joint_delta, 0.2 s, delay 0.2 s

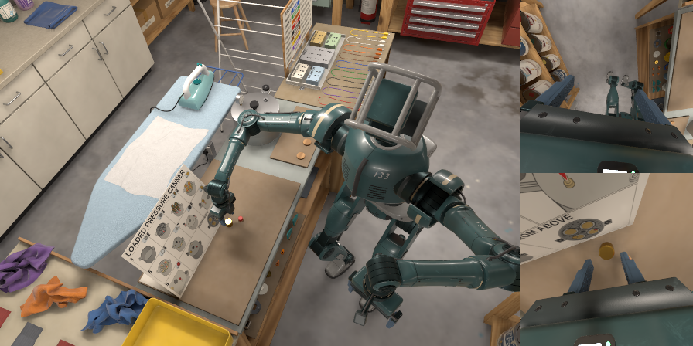R joints 68 62 -82 90 -101 79 -82, 471 -376 73, 0 0 -100, -94 -34 0, 50. L joints 138 50 -116 91 -60 102 -142, 440 288 422, -1 0 -100, 0 -100 0, 110. Torso joints 387. Base. Camera 773 409 1409, -33 -51 -79, -76 65 -11

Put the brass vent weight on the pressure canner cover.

R475491492480489468494500 B500500500
